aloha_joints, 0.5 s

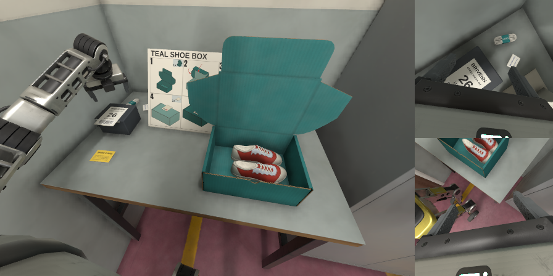R joints -6 71 54 136 -61 103 -6, 268 -288 1107, 32 44 -84, 82 -58 0, 110. L joints 50 54 -27 75 -146 91 50, 543 543 959, 32 41 -86, 79 -62 0, 104. Torso joints 398. Base. Head 17 45. Camera 118 24 1273, 68 21 -71, 29 -96 0
[0.877, 0.938, -0.465, 1.317, -2.545, 1.591, 0.881, 0.95, -0.101, 1.244, 0.939, 2.379, -1.071, 1.795, -0.109, 1.00, 0.398, 0.000, 0.000, 0.000, 0.297, 0.786]

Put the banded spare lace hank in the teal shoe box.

[0.872, 0.944, -0.462, 1.327, -2.542, 1.594, 0.884, 0.95, -0.099, 1.240, 0.947, 2.382, -1.066, 1.801, -0.105, 1.00, 0.398, 0.090, 0.000, 0.001, 0.297, 0.786]
